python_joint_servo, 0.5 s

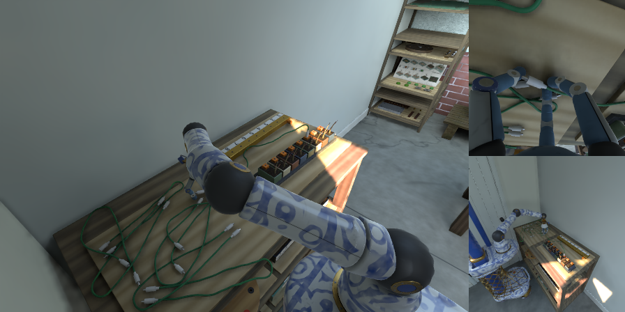R joints -36 67 -64 76 58 72 77, 622 13 870, 0 -4 -100, -30 -95 4, 29, tips 0 -47 147, 8 5 147, -9 5 147. Torso joints 521. Base. Camera 95 378 1537, 56 -54 -63, -71 -70 -3
arm.servo_j([-0.620, 1.168, -1.123, 1.329, 1.011, 1.257, 1.346])
arm.gripper.move(0.029)
arm.move_thumb(0.000, -0.047, 0.147)
arm.move_index(0.008, 0.005, 0.147)
arm.move_middle(-0.009, 0.005, 0.147)
torso.move(0.521)
base.move(0.000, 0.000, 0.000)

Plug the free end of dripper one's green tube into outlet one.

arm.servo_j([-0.348, 1.029, -0.882, 1.486, 1.319, 1.301, 0.949])
arm.gripper.move(0.028)
